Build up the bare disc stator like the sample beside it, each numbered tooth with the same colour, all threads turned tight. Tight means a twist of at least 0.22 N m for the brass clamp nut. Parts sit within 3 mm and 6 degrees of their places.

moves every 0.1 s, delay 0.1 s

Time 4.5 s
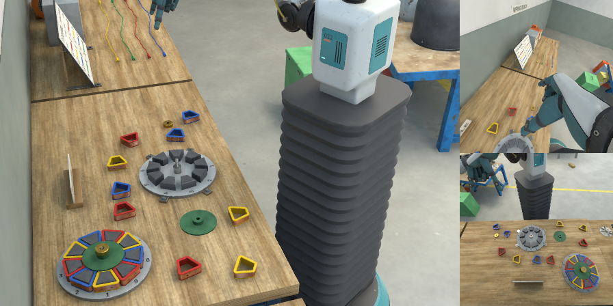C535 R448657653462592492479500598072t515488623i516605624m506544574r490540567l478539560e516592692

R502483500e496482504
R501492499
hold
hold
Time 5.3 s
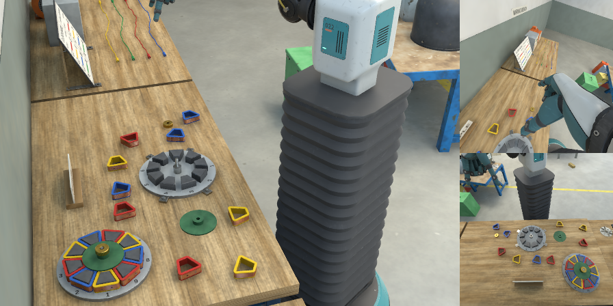C535 R448652653462592492479499598072t515488623i516605624m506544574r490540567l478539560e515585692

R502500498498500500500
R502504495497499498500
R503508491494498497500
R505513487491497495500
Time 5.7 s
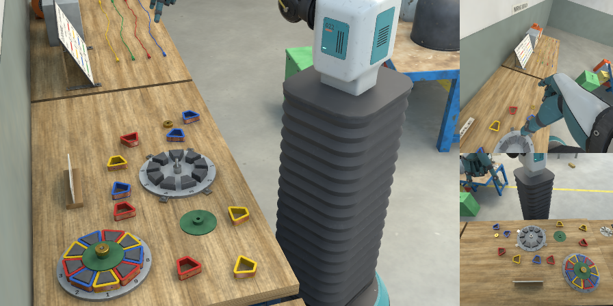C535 R448654651463592488478504598072t515488623i516605624m506544574r490540567l478539560e515586693

R507517483488497494500
R509520480486497492500
R512522475483496491500
R514523470480496490500
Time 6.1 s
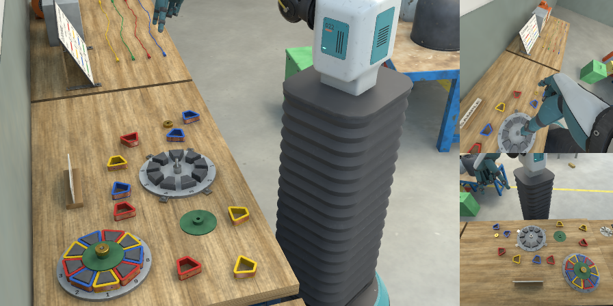C535 R452663643474591468475525594072t515488623i516605624m506544574r490540567l478539560e511590697

R516522466477497489500
R518519462474498488500
R520515459471499487500
R522510456469500485500
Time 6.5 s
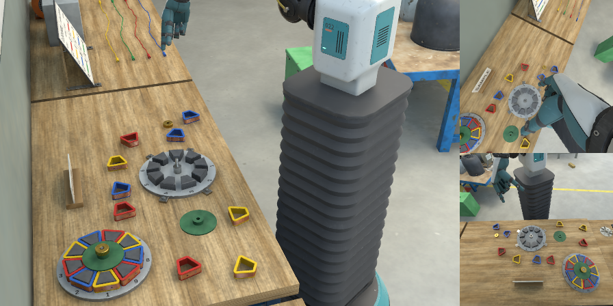C535 R459671627489578438480559578072t515488623i516605624m506544574r490540567l478539560e505597703

R523504455467502484500
R520496455465504484500
R517489455463507483500
R512481459462510482500
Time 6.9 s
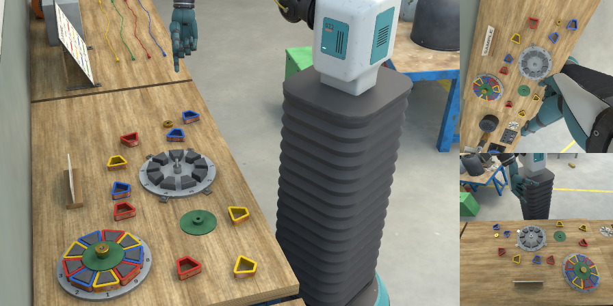C535 R467670608498542409500591542072t515488623i516605624m506544574r490540567l478539560e499610710

R506475464462513480500
R499471470463516478500
R490471478464519477500
R482473486466522475500
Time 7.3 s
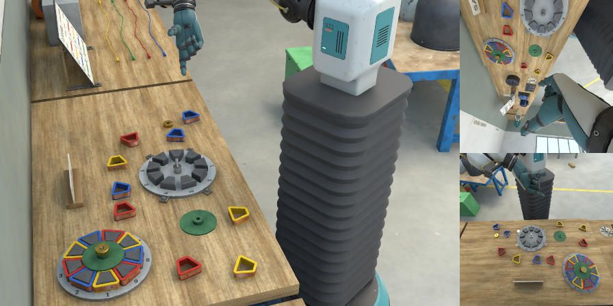C535 R466658595482495402532594490072t515488623i516605624m506544574r490540567l478539560e494627718

R475478495468524473500
R468485503470526471500
R463496510473527470500
R462509515477527468500
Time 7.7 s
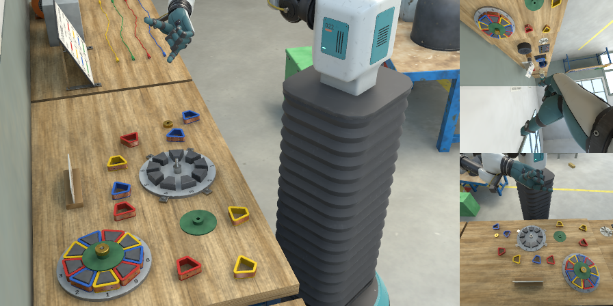C535 R452651597443473422551563441072t515488623i516605624m506544574r490540567l478539560e493649723

R464523519481527465500
R469536521485526464500e508556502
R476547521489525463500e512557500
R485555520493523464500e514555497
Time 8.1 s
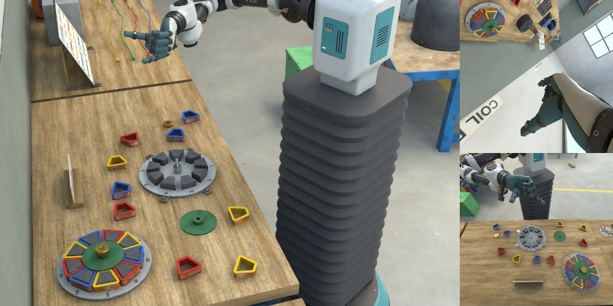C535 R438665607412496454545521413072t515488623i516605624m506544574r490540567l478539560e496671724

R491555517496520466500e514550493
R496548514498517470500
R501543510501514474500
R507540506503511476500
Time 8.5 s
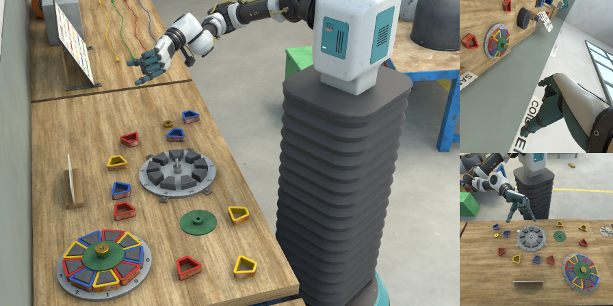C535 R435688615409534476526502404072t515488623i516605624m506544574r490540567l478539560e501690720

R515539500504507476500
R521537496505504477500
R526534493505501478500
R530530491505498479500
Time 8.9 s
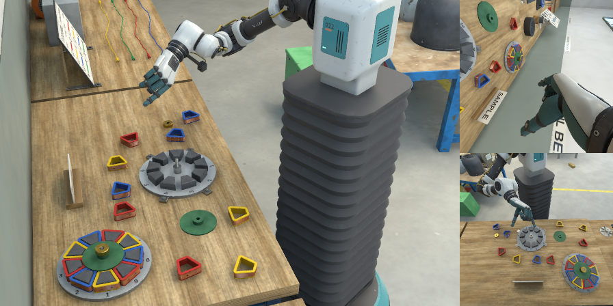C535 R443705615424563484520500402072t515488623i516605624m506544574r490540567l478539560e506705710

R533526490505495481500
R534521489505493483500
R534518488505492484500
R533514488505492486500
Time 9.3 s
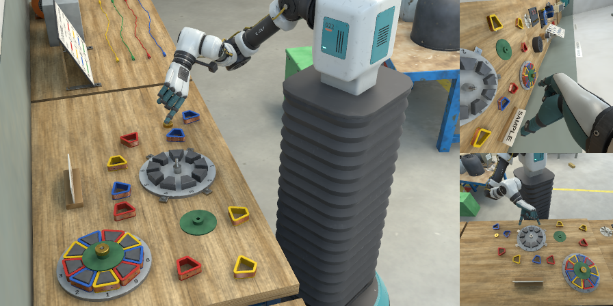C535 R457715611443580483529501404072t515488623i516605624m506544574r490540567l478539560e509713702

R531510489504492488500
R529507490504492490500
R526505492503492492500
R522503493502493493500
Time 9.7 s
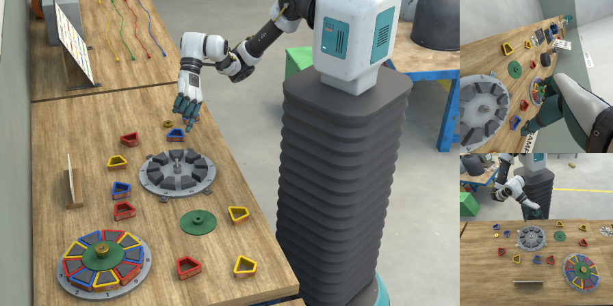C535 R469719608457588482539501408072t515488623i516605624m506544574r490540567l478539560e511719694

R518502494502494494500
R514501495502495496500
R510500496501496498500
hold
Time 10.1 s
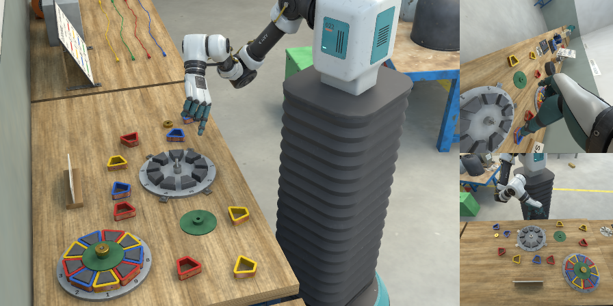C535 R475720606463591481546500411072t515488623i516605624m506544574r490540567l478539560e512721690

R503499499500499499500
hold
hold
hold
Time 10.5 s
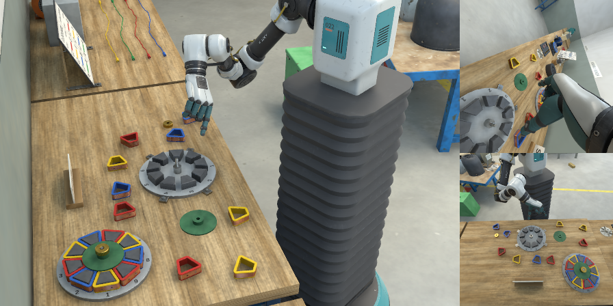C535 R476721606464591481547500412072t515488623i516605624m506544574r490540567l478539560e512720691

R501498498
hold
R496500501501500500500t500508501i499493501
R483506508502498499500t500512501i499489501
